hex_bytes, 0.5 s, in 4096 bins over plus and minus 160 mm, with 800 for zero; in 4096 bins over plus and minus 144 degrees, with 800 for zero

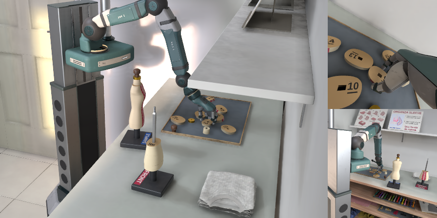R 236 838 1696, 10 98 14, 84 -1 -54, 30, tips 15 15 125, 15 77 126, 6 44 75. Base. Camera 861, 1 42 91, 100 -3 0

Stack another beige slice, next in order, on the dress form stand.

7877EF7E18097BA7B1DAF7FE82C7F37FF7E97F58008017CA800800800
